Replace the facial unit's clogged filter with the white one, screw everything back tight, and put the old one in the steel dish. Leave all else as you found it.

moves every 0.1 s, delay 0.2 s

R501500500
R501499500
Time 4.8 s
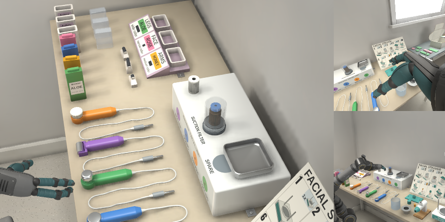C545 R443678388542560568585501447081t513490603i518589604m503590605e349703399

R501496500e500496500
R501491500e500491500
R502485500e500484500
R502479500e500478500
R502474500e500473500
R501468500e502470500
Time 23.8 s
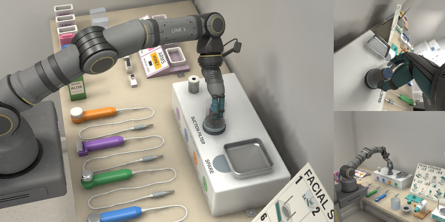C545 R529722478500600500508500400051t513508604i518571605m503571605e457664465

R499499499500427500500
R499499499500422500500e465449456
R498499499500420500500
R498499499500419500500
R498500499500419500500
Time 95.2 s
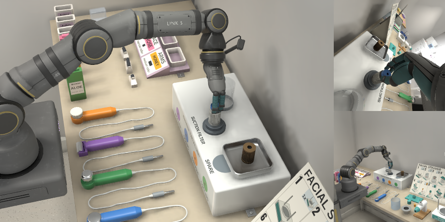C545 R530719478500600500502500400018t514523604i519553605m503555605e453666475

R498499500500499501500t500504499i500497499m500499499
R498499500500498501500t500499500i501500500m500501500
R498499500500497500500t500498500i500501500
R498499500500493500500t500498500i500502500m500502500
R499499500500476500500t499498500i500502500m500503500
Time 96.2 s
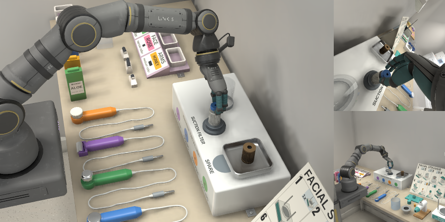C545 R530719478500600500534500406031t514517605i518561606m504561605e446654475

R498501501500427500500
R498501500500428500500
R498500500501429500500
R499500499501431500500
R501499499501432499500
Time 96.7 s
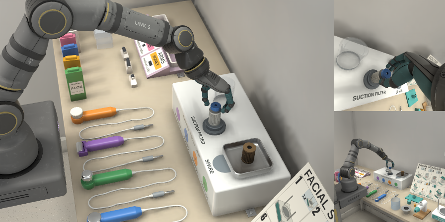C545 R528720479499600500598501480035t513515605i518563605m504562605e436637458

R502497499501431499500e526525412
R503495499503429499500
R503492498504428499500
R503491496505428499500
R503493496504428499500
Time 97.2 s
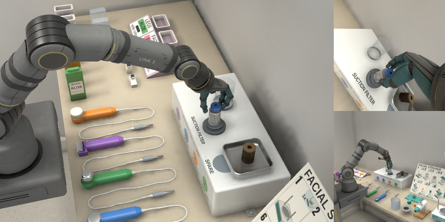C545 R527721479498600496583504556035t513515605i518563605m504562605e443641436

R502496496503428500500
R501499497502430500500
R500501497502444501500
R498502498501464501500
R498502498
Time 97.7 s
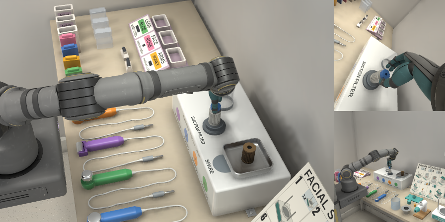C545 R529718479501600499496501600035t513515605i518563605m504562605e460668429

hold
hold
hold
Rt499502500i500498500
Rt499506500i500494500m500496501
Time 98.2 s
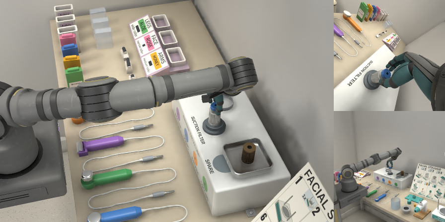C545 R528719478500600500474500597035t513515605i518563605m504562605e463673434

hold
Rt500506500i500494500m500496500
Rt500505500i500494500m500494500
Rt500505500i500494500m500494500
Rt500500499i500499500
Rt501505499i499496499m500499499
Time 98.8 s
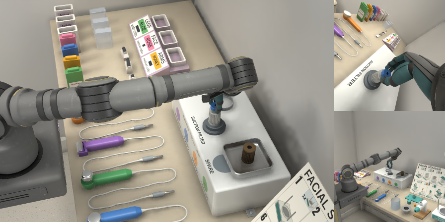C545 R528719478500600500474500597023t512522605i518556606m504558605e463673434

Rt501511497i499492497m500498498
Rt502515496i499489497m500497498
Rt501513496i500491497
R500499500500513500500t501512497
R500499500500532500500t501512497i499490497
R500498500500551500500t501513497
R500499501500563500500
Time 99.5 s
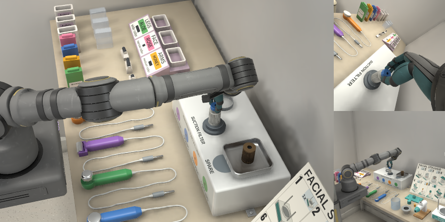C545 R529719478500600500478500598020t512523604i518555605m503555605e461670431

R500499501501570500500t502514496i499490497m500497499
R499500501500572500500t502516496i499489497
R499501500500573500500t502517495m500497499
R499501500500572499500
R500501499500571499500
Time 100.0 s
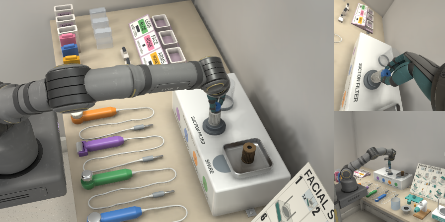C545 R528719479499600498555502583019t512523605i518554605m503555605e447648426

R501499499501568498500t505516495i500489496m500496498
R501498499501567498500
R501498499500568498500e484498570
R502497499499570498500
R502497499498572498500i499486496m501495499
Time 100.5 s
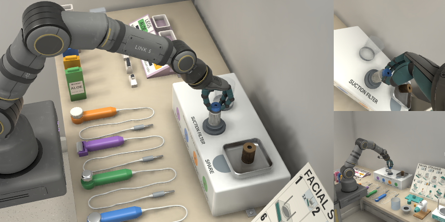C545 R528720479498600500598502518019t511524604i518556605m503556605e438637449

R502498499497573498500
R501498499497574498500
R501498499498574499500
R500498500499572499500
R500498500499567499500
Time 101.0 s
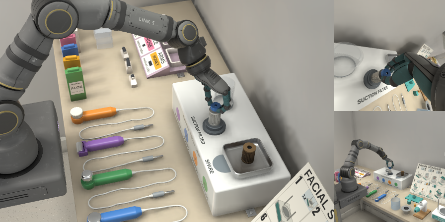C545 R529719478499600500568501427019t512523604i519554605m504554605e441647472

R499499500499550500500i498489497
R499499500500530500500
hold
hold
hold
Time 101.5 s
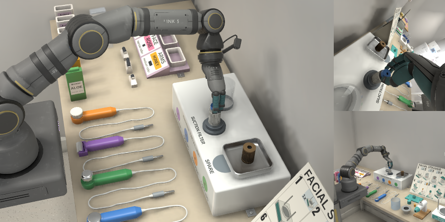C545 R529719478500600500504500400019t512523604i518555606m504555605e453665476

hold
Rt503513497i500490497m500497499
R499499500500498500500t501505499i500496499m500499500
Rt500499500i500501500m500501500
R500499500500494500500t500499500i499501500
R500499499500477500500t500498500i499502500m500502500
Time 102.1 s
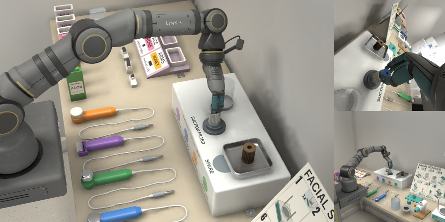C545 R529719478500600500503500400020t512523604i518556606m503555605e453665476

R500499499500458500500t500497500i500502500m500502500
R499499499500441500500t500495500i500506500m500505500
R498499500500432500500t500494500m500507500
R498500501500428501500t500496500i500504499m500505500
R498500501500427500500
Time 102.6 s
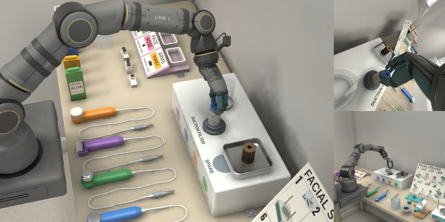C545 R529719478500600500542500409029t512519604i518560606m503559605e446654475

R498500501500427500500
R498500500501428500500
R498500500501430500500
R499500499501431500500
R501499499501432499500e519510418
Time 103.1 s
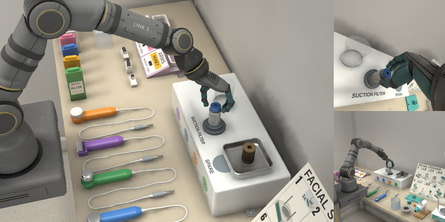C545 R528720479498600500598502480035t512516604i518563605m503563605e436638463

R502497499502430499500
R503494498503429499500
R503491498504428499500
R503491497505428499500
R503494496504428499500
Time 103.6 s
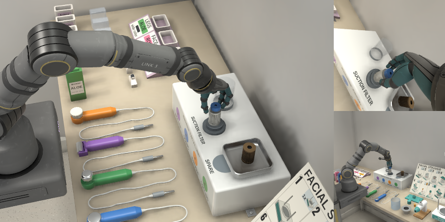C545 R528721479498600497571504570035t512516604i518563605m503563605e445645430

R502497496504428500500
R501499496502430500500
R500501497502444501500
R498502498501464501500
hold
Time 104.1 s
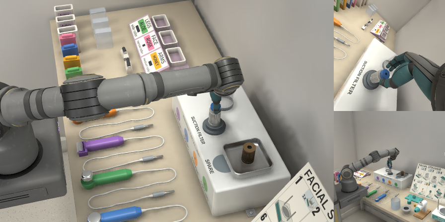C545 R529718479501600499489501599035t512516604i518563605m503563605e460668429

hold
hold
hold
Rt500502500i500499500m500499500
Rt500506500i500496500m500495500
hold
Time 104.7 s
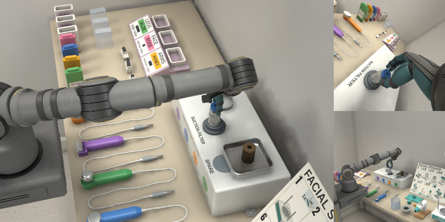C545 R528719478500600500474500597035t512516604i518563605m503563605e463673434

Ri500496500m500495500
Rt500504500i500496500m500495500
Rt500504500i500496500m500495500
Rt500502500i500496500m500495500
Rt500499500i500495500m500500499
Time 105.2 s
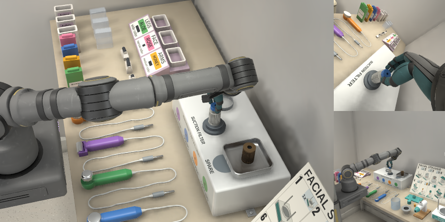C545 R528719478500600500474500597023t512522605i518558605m503557606e463673434

Rt500502499i500499500m500498499
Rt501509498i500496499m500496499
Rt502514497i500495498m500495499
R501499500500514500500t501513497i500494498
R501499500500534500500m500494498
R501499501500553500500i499494498
R500499500500565500500t500513497i499493498
R500500500500571500500t500514496i499492498m501494498
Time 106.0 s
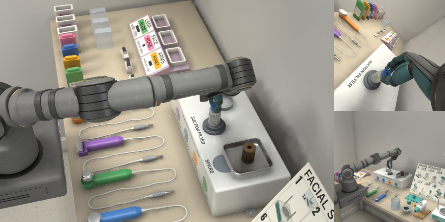C545 R529719478500600499490501599020t513523604i518555605m503555606e459666427

R500501500500573500500t500517495i499492498
R500501500500573499500i499491498
R500502499500572499500
R500501499500570499500
R501500498501568499500
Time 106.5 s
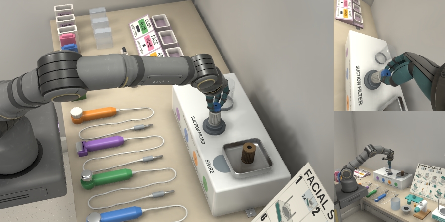C545 R528719479499600498564502576019t512523605i518554605m503555606e447647427

R501499498501567498500t503516495i499491497m500492497
R501499498500568498500e486500569
R502499498499570498500
R502499499498572499500
R502499499497574499500
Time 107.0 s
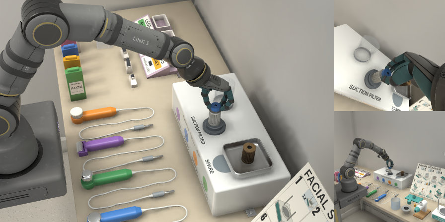C545 R528719479498600501600502491019t513525604i518556605m503556605e436637459

R501499499497574499500
R500499499498574499500t499513496i500491497m501494498
R500499499498571499500t499516495i500491497m501494498
R499499499499566499500
R499500500499548500500
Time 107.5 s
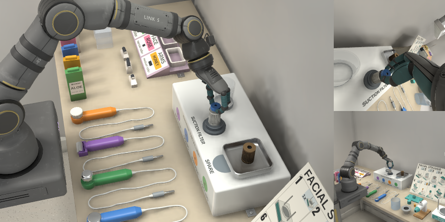C545 R529719478500600501551501414019t514523604i518554605m503555605e444652474

R498500500
R498500500500513501500
hold
hold
hold
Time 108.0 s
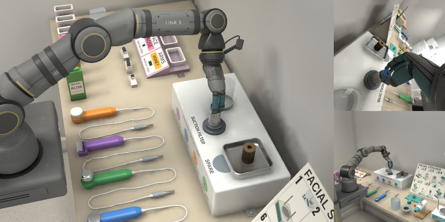C545 R529719478500600500503500400019t512523604i518554605m503555606e453665476

hold
R499499500500498500500t501512497i499493498m501494498
R499499500500497500500t500504499i500498499m500498499
R499499500500496500500t500499500i500501500m500501500
R499499500500493500500t500499500i500501500m500501500
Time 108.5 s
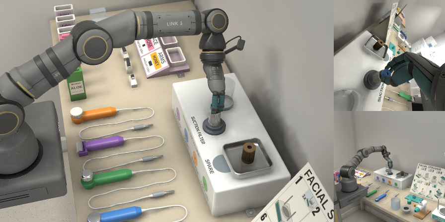C545 R529719478500600500502500400019t512523604i519554605m503555606e453667476

R500499500500477500500t500498500i500502500m500502500
R500500500500458500500t499498500i500502500m500502500
R499499500500441500500t500494500i500506500m500506500
R498500499500432501500i499505500
R497500500500428501500
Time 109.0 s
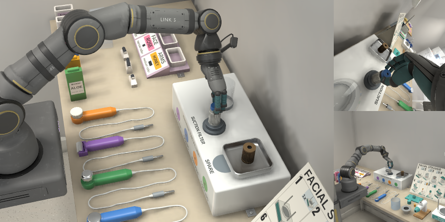C545 R530719478500600500526500403025t512521604i519557605m503558606e449660476

R497501500500427501500i499502500
R498500501501427500500
R498501501501428500500m500500499
R499500500501429500500
R499500499501431499500
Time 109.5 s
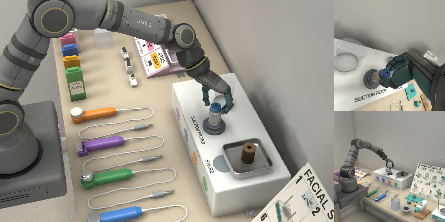C545 R529720479498600500592501462034t512516604i518562605m503563606e437640467

R501498499501432499500e519508418
R502497499502433498500
R503494499503431499500
R503492498504430499500
R503492497504428499500
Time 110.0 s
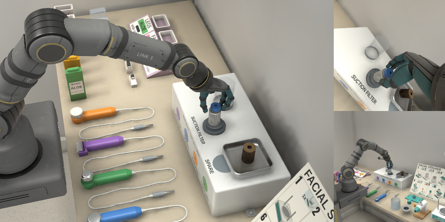C545 R528721479498600497588503548035t512516604i518563605m503563605e441638442

R502493496504428500500
R502496496503428500500
R501499496503430501500
R500501497502442501500
R499503497501462501500
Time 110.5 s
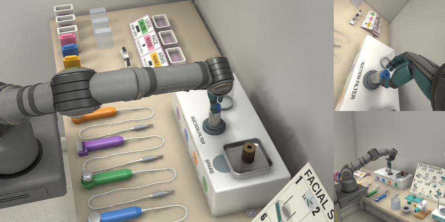C545 R529719479501600499507501600035t512516604i518563605m503563605e457663426

R498502498
hold
hold
hold
Rt500501500
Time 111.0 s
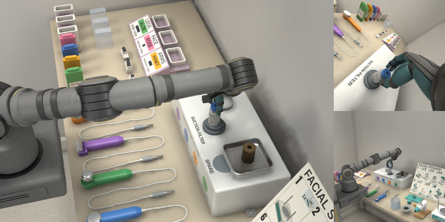C545 R529719478500600500474500597035t512516604i518563605m503563605e463672434

Rt500505500i500496500m500496500
hold
Rt500505500i500496500m500496500
Rt500504500i500496500m500496500
Rt500504500i500496500m500496500
Rt500504500i500496500m500496500
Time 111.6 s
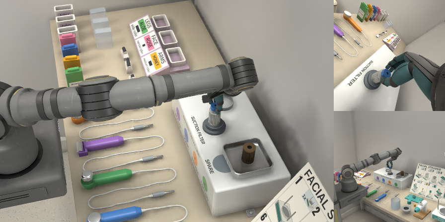C545 R528719478500600500474500596026t513521604i518559605m503559605e463673435

Rt500499500i500496500m500496500
Rt500501500i500499500m501500500
Rt501508498i500496499m500499499
Rt501515496i500493498m500497499
Rt501517495i499491497m500495498
hold
R500499501500512500500t501516495i499490497m500494498
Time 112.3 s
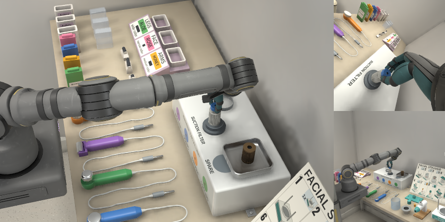C545 R528719478500600500474500597019t513524604i518555605m503556605e463673435

R501499501500531500500
R500499501500550500500
R500499501500565500500
R500499501500574499500
R500500501500579499500
R500501500500580499500
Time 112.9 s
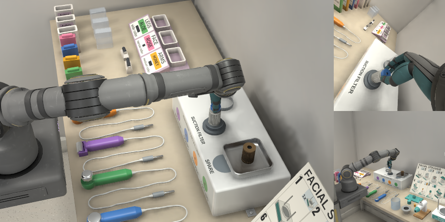C545 R528719478500600499511501599019t514523604i518554605m503555605e457662425

R500501500501576499500
R500500499501572499500
R501499498501568498500
R501498498501568498500
R501498498500569498500e486502569
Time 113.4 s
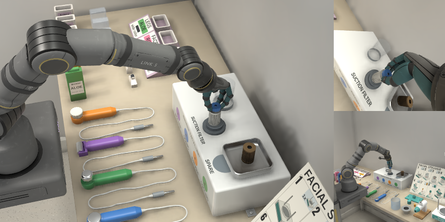C545 R528720479498600499592503539018t511524604i518554605m503556605e440637445

R502498498499573498500
R502498498498577498500
R501498498497581498500
R500498498497578498500
R500498499498570499500
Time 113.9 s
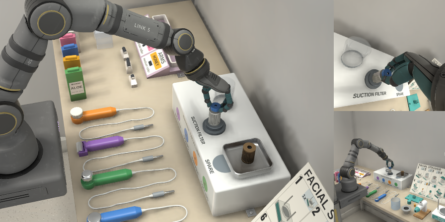C545 R529720479498600501592503461018t512525604i518555605m503556605e437639464

R499498499498558499500
R498499499499548500500
R498499499499537500500
R497499499500524500500t505515495
hold
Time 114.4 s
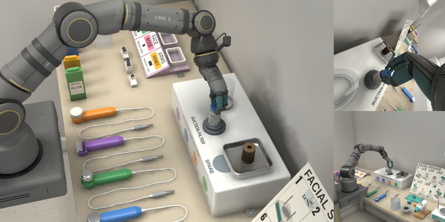C545 R529719479500600500529500404019t511524604i518554605m503556605e447656476

hold
hold
hold
R498499499500499501500t505513497i499492498
R498499499500498501500t502505499i499497499m500497499
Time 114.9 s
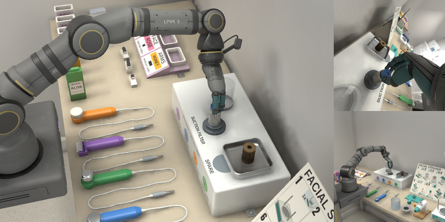C545 R529720479500600500508500400019t511524604i519554605m503557605e451663477

R498499499500497500500t500499500i500501500m500501500
R498498499500496500500t500499500
R498493500500490500500t500499500i500502500m500502500
R499488500500483500500t500498500i500502500m500503500
R500480501500472500500t500496500i500504500m500505500
